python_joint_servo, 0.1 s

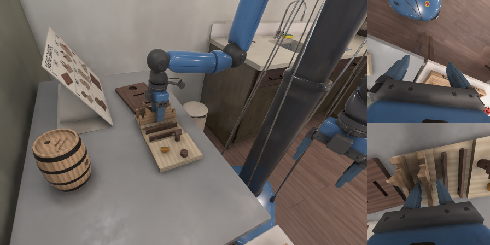R joints 13 0 98 -1 -98 0, 426 -296 53, 0 -1 -100, 22 97 -1, 40. L joints 2 -27 139 0 -105 0, 284 223 158, 12 0 -99, -3 100 0, 94. Torso joints 830. Base. Camera 763 213 515, -54 -56 -63, -77 63 9
right.servo_j([0.221, -0.004, 1.707, -0.009, -1.705, 0.001])
right.gripper.move(0.040)
left.servo_j([0.038, -0.469, 2.428, 0.002, -1.839, -0.004])
left.gripper.move(0.094)
torso.move(0.830)
base.move(0.000, 0.000, 0.000)

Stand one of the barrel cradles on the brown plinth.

right.gripper.move(0.000)
